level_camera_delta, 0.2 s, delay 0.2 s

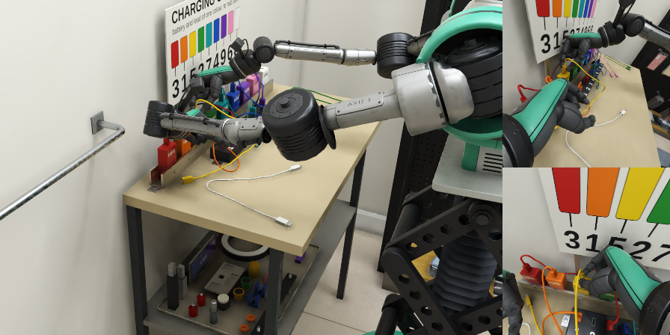R -111 626 1373, -32 83 -46, -86 -6 50, 1, tips 15 36 124, 16 58 126, 7 45 62, -10 43 55, -22 42 50. L -43 631 1229, 74 64 21, 28 0 -96, 15, tips 15 -26 124, 15 -68 125, 6 -43 74, -10 -40 66, -21 -39 59. Base. Camera 744, 2 50 87, 100 -4 0

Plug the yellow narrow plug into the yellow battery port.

R500505500500500500499t504525490i505475489m500500500r500500500l500500500 L500500500500500500501t500500500i499500500m500500499r500500500l501500499 B500500500
